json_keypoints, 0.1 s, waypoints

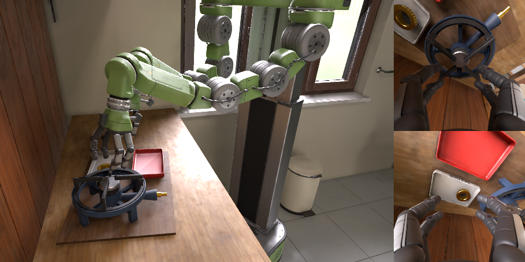R 557 -189 156, 32 -6 -95, 20 98 1, 68, tips 18 -42 147, 18 42 147, -18 42 147, -18 -42 147. L 691 -24 170, 30 5 -95, -14 99 1, 64, tips 18 40 147, 18 -40 147, -18 -40 147, -18 40 147. Base. Camera 971 590 582, -64 -63 -44, -71 70 4
{"right": {"points": [518.7, -182.0, 269.2, 548.2, -232.4, 155.5, 566.0, -146.1, 156.0], "thumb": [18.4, -42.4, 146.7], "index": [18.4, 41.6, 146.7], "middle": [-18.4, 41.6, 146.7], "ring": [-18.4, -41.5, 146.7]}, "left": {"points": [655.0, -29.9, 284.5, 685.5, 17.4, 170.6, 697.2, -65.4, 170.0], "thumb": [18.4, 40.1, 146.8], "index": [18.4, -39.6, 146.8], "middle": [-18.4, -39.6, 146.8], "ring": [-18.4, 39.6, 146.8]}, "base": [0.0, 0.0, 0.000]}

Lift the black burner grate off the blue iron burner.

{"right": {"points": [518.2, -181.1, 269.5, 547.7, -232.1, 156.0, 565.9, -145.5, 156.3], "thumb": [18.4, -43.1, 146.7], "index": [18.4, 42.2, 146.6], "middle": [-18.4, 41.1, 146.8], "ring": [-18.4, -41.1, 146.7]}, "left": {"points": [662.3, -26.3, 249.3, 693.1, 20.9, 135.4, 704.8, -62.2, 135.0], "thumb": [18.4, 39.6, 146.8], "index": [18.4, -39.9, 146.9], "middle": [-18.4, -39.9, 146.9], "ring": [-18.4, 39.9, 146.9]}, "base": [-0.1, 0.2, 0.000]}
